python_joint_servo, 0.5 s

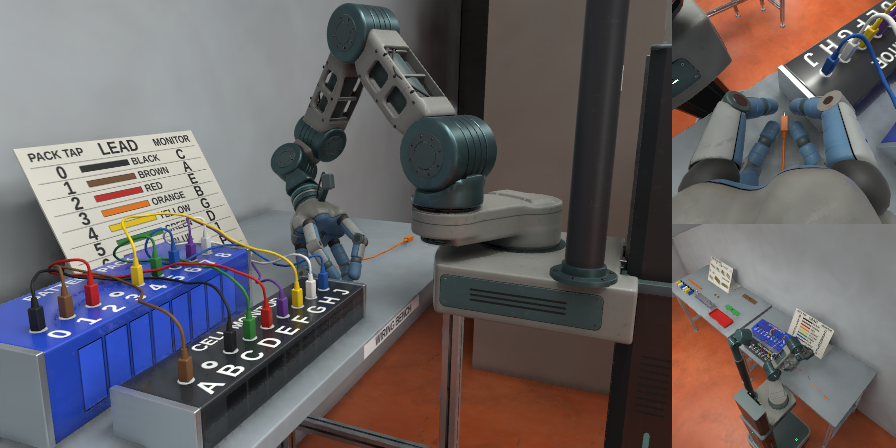R joints -57 78 37 119 -38 68 3, 312 191 43, -61 48 -63, 79 28 -55, 28, tips 0 -24 157, 23 0 156, 0 23 156, -22 0 157. Torso joints 595. Base. Camera -119 1043 360, 45 -87 -23, -89 -46 -1
arm.servo_j([-1.002, 1.365, 0.652, 2.085, -0.665, 1.193, 0.044])
arm.gripper.move(0.028)
arm.move_thumb(0.000, -0.024, 0.157)
arm.move_index(0.023, 0.000, 0.156)
arm.move_middle(0.000, 0.023, 0.156)
arm.move_ring(-0.022, 0.000, 0.157)
torso.move(0.595)
base.move(0.000, 0.000, 0.000)

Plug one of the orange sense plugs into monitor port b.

arm.servo_j([-1.044, 1.401, 0.727, 2.040, -0.623, 1.167, 0.002])
arm.gripper.move(0.022)
arm.move_thumb(0.000, -0.020, 0.157)
arm.move_index(0.020, 0.000, 0.157)
arm.move_middle(0.000, 0.021, 0.157)
arm.move_ring(-0.019, 0.000, 0.157)
